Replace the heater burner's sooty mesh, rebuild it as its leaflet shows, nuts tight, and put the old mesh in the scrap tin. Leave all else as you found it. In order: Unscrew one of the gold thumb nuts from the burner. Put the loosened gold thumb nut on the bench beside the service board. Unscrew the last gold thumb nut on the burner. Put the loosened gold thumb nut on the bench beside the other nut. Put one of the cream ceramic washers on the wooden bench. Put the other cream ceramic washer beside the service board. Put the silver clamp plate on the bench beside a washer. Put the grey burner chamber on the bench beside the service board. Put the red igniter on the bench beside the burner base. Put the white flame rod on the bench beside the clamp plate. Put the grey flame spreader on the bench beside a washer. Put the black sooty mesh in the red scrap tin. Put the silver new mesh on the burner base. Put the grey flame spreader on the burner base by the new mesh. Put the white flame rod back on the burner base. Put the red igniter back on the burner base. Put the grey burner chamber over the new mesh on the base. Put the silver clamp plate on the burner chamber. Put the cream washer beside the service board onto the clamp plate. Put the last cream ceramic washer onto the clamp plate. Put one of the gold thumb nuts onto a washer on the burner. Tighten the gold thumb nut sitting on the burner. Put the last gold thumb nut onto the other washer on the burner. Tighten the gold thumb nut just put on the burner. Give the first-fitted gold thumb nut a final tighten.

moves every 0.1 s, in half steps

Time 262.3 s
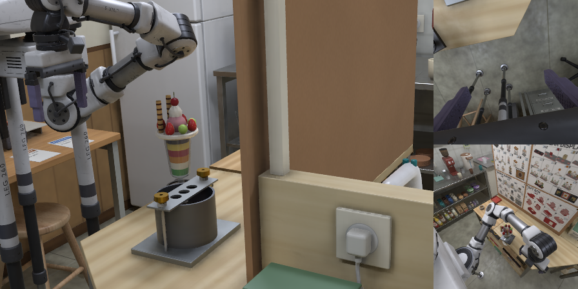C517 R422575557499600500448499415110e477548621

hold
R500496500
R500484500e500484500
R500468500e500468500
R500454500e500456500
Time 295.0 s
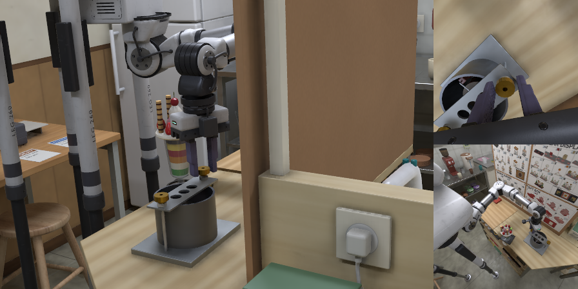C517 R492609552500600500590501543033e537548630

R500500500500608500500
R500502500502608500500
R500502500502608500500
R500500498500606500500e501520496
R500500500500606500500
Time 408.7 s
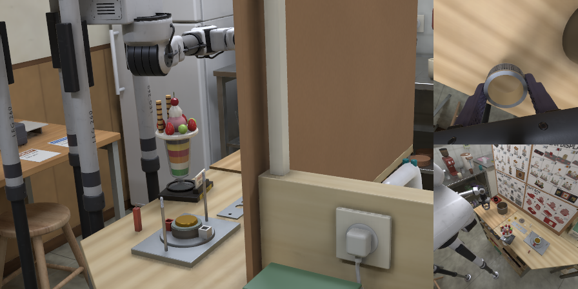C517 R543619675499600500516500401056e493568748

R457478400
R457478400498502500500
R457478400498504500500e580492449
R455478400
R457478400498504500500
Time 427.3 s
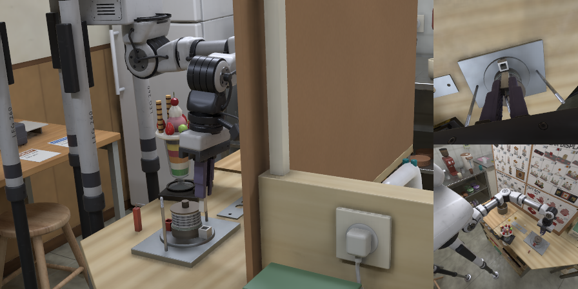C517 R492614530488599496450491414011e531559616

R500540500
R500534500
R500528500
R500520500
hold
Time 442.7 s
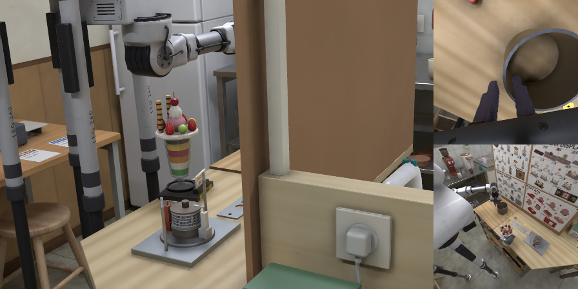C517 R554617649500600499526499403022e518564732

R500544500
R500532500
R500518500
hold
hold
R498500500500500500478
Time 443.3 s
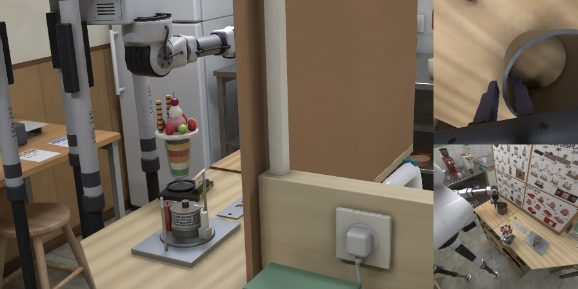C517 R554623650500600499526499403022e517568732

hold
R500500500
hold
hold
hold
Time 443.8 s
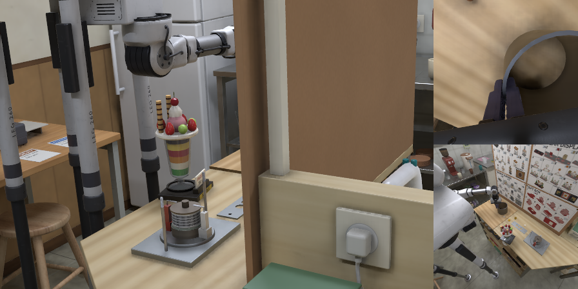C517 R554623650500600499526499403005e517568732

R500496500
R500478500
R497456496
R483442477
R465442452
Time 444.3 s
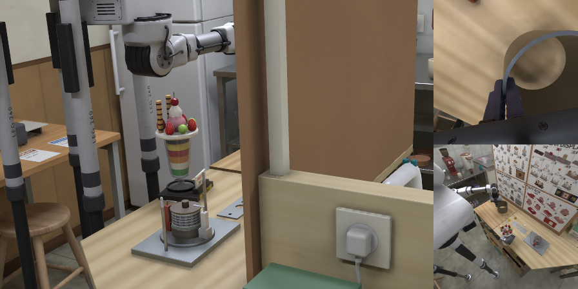C517 R553616648500600499526499403005e518564731

R448452430
R440464418
R435470414
R435472412
R435470412
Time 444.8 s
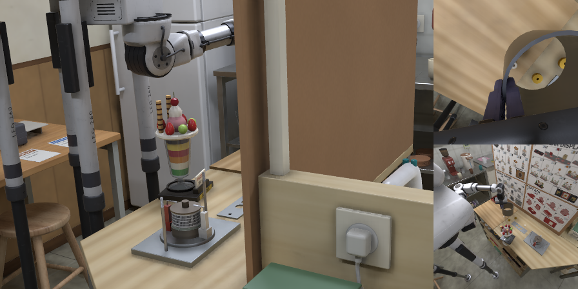C517 R538606628500600500526500403005e530556717

R435470412
R435470412
R435470412
R435470414
R435470414
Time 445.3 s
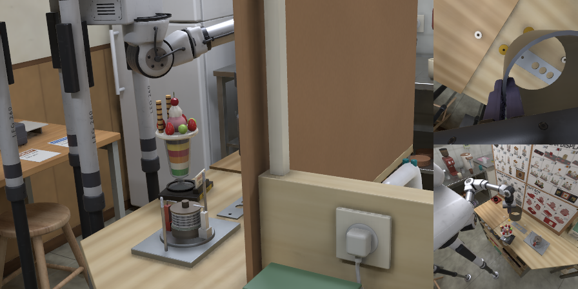C517 R520599605500600500526500403005e540547692

R435470412498500498500
R435470412
R435472412
R435472412
R435472412
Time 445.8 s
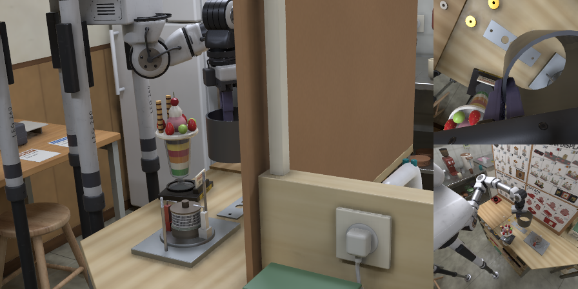C517 R504592582500600500526500403005e542539663

R435472412
R433472415
R433474415
R435474414
R438480416
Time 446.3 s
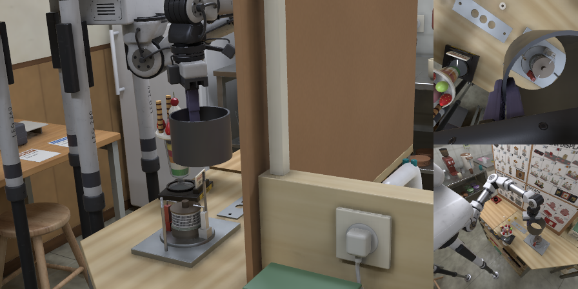C517 R486585560500600500526500403005e534533635

R451504434
R465530456
R484546479
R497546492
R500530500498502500500
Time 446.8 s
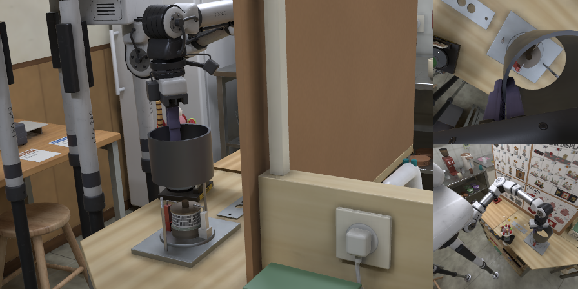C517 R479592550500600500526500403005e530535623

hold
hold
hold
hold
R502514500498500500500
R504532499
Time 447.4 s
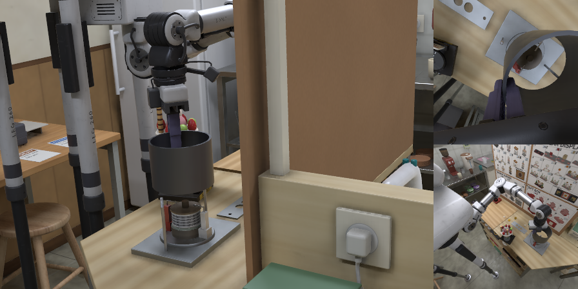C517 R479595550500600499525499403005e530537623

R504544499
R502548500
R498548500
R498548500
R500542500
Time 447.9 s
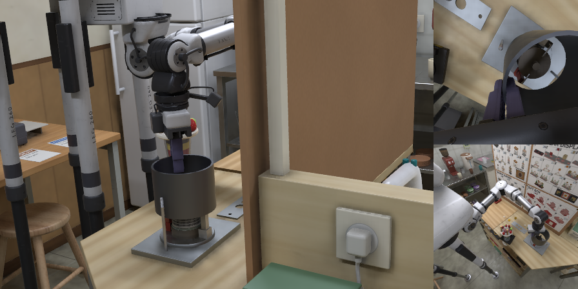C517 R479608549499600499525499403005e532542622

R500532500
R500518500
hold
hold
hold
R498514500
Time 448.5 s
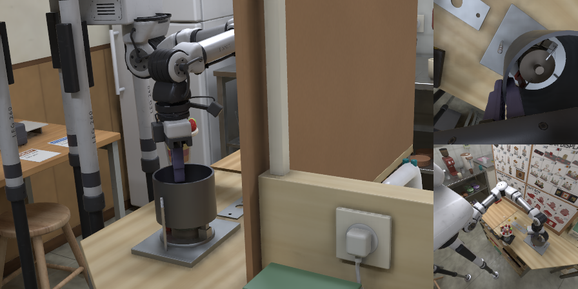C517 R479611549499600499525499403005e532545622

R498530500500500502500
R498534502
R500524500498500500500
R500520500
R500518500
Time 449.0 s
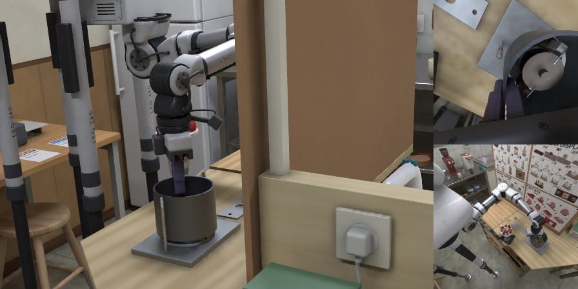C517 R479619550499600499525499403005e533548621

R500518500
R500518500
hold
R500504500
R500502500
hold
R500504500500500500518
hold
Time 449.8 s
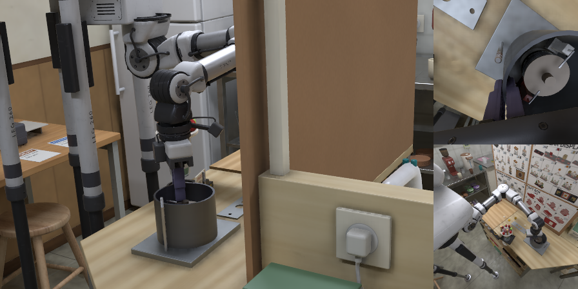C517 R479622550499600499525499403005e533550621

hold
hold
hold
hold
R500496500
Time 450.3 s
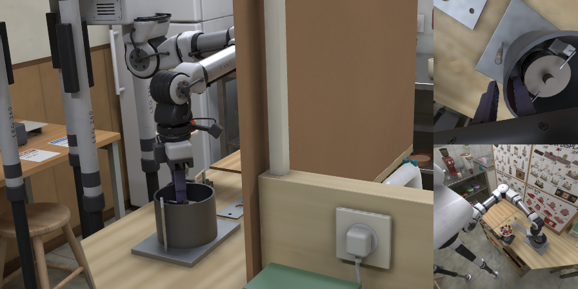C517 R479622550499600499525499403023e533550621

R500478500
R502458502500498500540
R507436507500494500540
R517426515500490500540
R534434530500478502540
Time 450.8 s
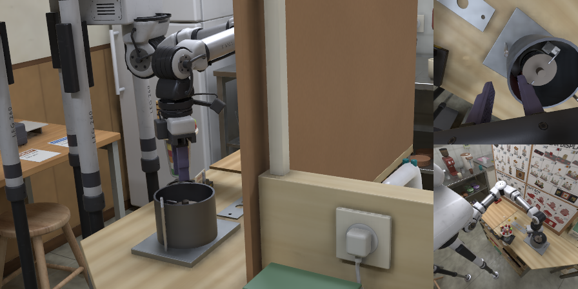C517 R481609552499600499530499405043e533544624

R551452544502468502531
R558476550502462500500
R558498550500462500500
R560520550500462500500
R560532552502462500500
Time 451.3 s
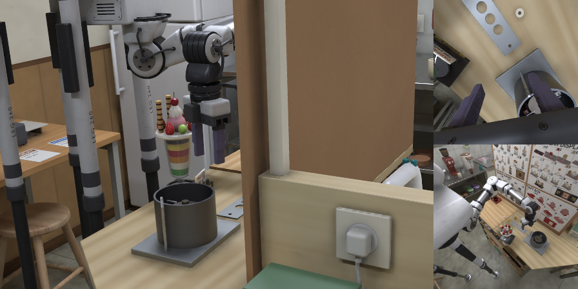C517 R496607565499600499560500420066e539540642

R558538552502462500500
R558538550500462500500
R558540550500464500500
R556542549500464502500
R543552537500472500500
